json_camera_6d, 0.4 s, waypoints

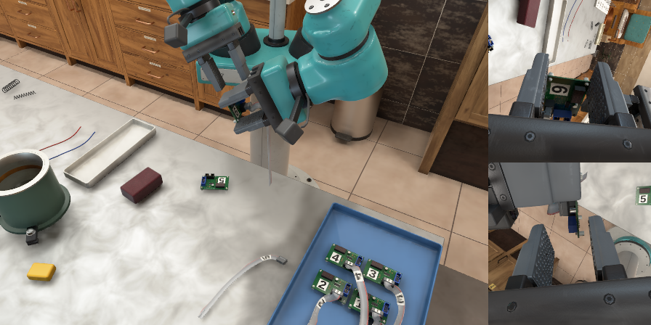R -22 -143 615, 43 83 34, -89 33 31, 36. L -13 -81 589, -87 30 40, -47 -77 -43, 39. Camera 1395, -1 -73 -68
{"right": {"position": [-0.022, -0.143, 0.615], "rotation": [-0.142, 0.440, -0.887, -0.891, 0.335, 0.308], "gripper": 0.036}, "left": {"position": [-0.013, -0.081, 0.589], "rotation": [-0.177, 0.563, -0.807, -0.468, -0.770, -0.434], "gripper": 0.039}}

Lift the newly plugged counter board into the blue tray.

{"right": {"position": [-0.005, -0.104, 0.627], "rotation": [-0.280, 0.476, -0.834, -0.863, 0.257, 0.436], "gripper": 0.036}, "left": {"position": [-0.013, -0.081, 0.589], "rotation": [-0.177, 0.563, -0.807, -0.468, -0.770, -0.435], "gripper": 0.026}}
